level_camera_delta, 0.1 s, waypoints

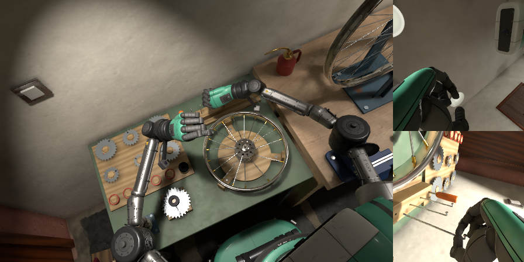R -75 1004 587, -60 50 63, -73 0 -69, 0, tips 18 38 107, 19 52 108, 6 43 67, -10 40 59, -21 40 54. L -32 713 303, 100 -5 1, 4 93 38, 6, tips 17 -32 106, 18 -62 108, 6 -43 74, -10 -40 66, -22 -39 60. Base. Camera 1181, -10 91 39, 99 11 0

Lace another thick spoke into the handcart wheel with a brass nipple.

R500489500501499500500t501504498i501496497m500500498r500501499l500500500 L500500500499499500501t500500500i500500501m499500499r500500500l500499500 B500500500
